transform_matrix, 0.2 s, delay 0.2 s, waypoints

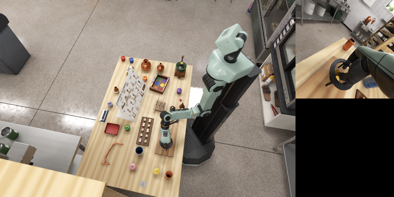R 425 67 101, 2 2 -100, 48 88 3, 6, tips 20 38 148, 21 74 150, 8 53 81, -13 48 74. Base. Camera 738 443 1634, -20 -46 -86, -89 45 -3
matrix: -0.878 0.478 0.019 0.425 0.478 0.878 0.023 0.067 -0.006 0.030 -1.000 0.101; gripper: 0.006; thumb: 0.020 0.038 0.148; index: 0.021 0.074 0.150; middle: 0.008 0.053 0.081; ring: -0.013 0.048 0.074
base: 0.000 0.000 0.000

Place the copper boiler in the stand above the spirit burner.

matrix: -0.879 0.478 0.011 0.425 0.478 0.878 0.019 0.067 0.000 0.022 -1.000 0.138; thumb: 0.019 0.039 0.149; index: 0.020 0.074 0.150; middle: 0.007 0.053 0.087; ring: -0.013 0.048 0.078
